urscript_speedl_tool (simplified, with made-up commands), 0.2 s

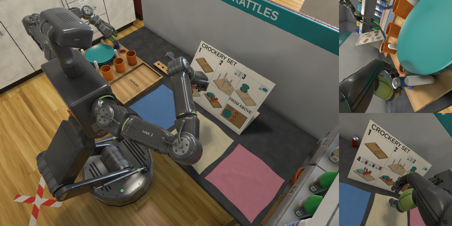R 114 733 635, -1 100 0, 87 0 49, 21, tips 15 29 124, 24 65 125, 7 65 125, -10 40 66, -21 39 59. L -358 874 1179, 38 87 31, -65 1 76, 29, tips 15 -25 124, 23 -68 125, 6 -69 125, -10 -42 58, -22 -41 53. Base. Camera 1753, 0 82 57, 100 0 0

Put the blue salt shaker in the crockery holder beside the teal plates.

right: speedl(in_tool([0.000, 0.000, 0.000, 0.00, 0.00, 0.00]), a=5)
right: rq_move(200)
right: set_thumb([0.000, 0.000, 0.000])
right: set_index([0.000, 0.000, 0.000])
right: set_middle([0.000, 0.000, 0.000])
right: set_ring([0.000, 0.000, 0.000])
right: set_little([0.000, 0.000, 0.000])
left: speedl(in_tool([0.006, 0.000, 0.013, 0.00, 0.00, 0.00]), a=5)
left: rq_move(218)
left: set_thumb([0.000, 0.000, 0.000])
left: set_index([0.000, 0.000, 0.000])
left: set_middle([0.000, 0.000, 0.000])
left: set_ring([0.000, 0.000, 0.000])
left: set_little([0.000, 0.000, 0.000])
set_base([0.000, 0.000, 0.00])
